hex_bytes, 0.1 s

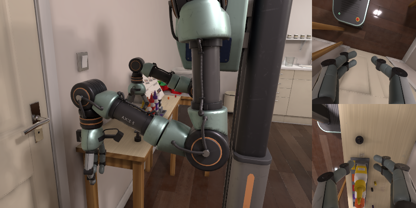R -92 367 1109, -1 100 0, -99 -1 15, 45, tips 0 -31 145, 12 30 147, -12 30 146. L -166 378 564, 0 100 0, -3 0 -100, 34, tips 0 26 145, 12 -25 146, -12 -25 146. Base. Camera 513, 1 28 96, 100 -2 0

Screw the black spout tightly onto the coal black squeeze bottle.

8897F68A67FD808637A44800800800800800800800800800800800800800800800BA4800800800800800800800800800800800800
